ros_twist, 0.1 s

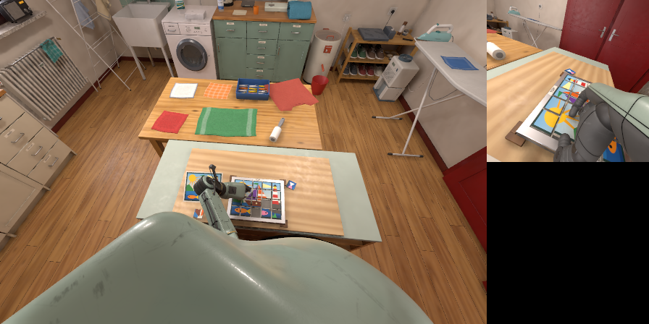R 363 390 47, 25 22 -94, 66 -75 -1, 24, tips 22 26 129, 22 85 131, 8 54 76, -13 51 67. Base. Head 46 55. Camera 80 52 952, 39 41 -82, 72 -69 0

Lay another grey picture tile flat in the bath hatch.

twist: {linear: {x: -0.001, y: -0.010, z: -0.021}, angular: {x: 0.00, y: 0.00, z: 0.00}}
gripper: {position: 0.009}
thumb: {thumb_x: 0.000, thumb_y: 0.000, thumb_z: 0.000}
index: {index_x: 0.000, index_y: 0.000, index_z: 0.000}
middle: {middle_x: 0.000, middle_y: 0.000, middle_z: 0.000}
ring: {ring_x: 0.000, ring_y: 0.000, ring_z: 0.000}
cmd_vel: {linear: {x: 0.000, y: 0.000}, angular: {z: 0.00}}
head: {pan: 0.00, tilt: 0.00}
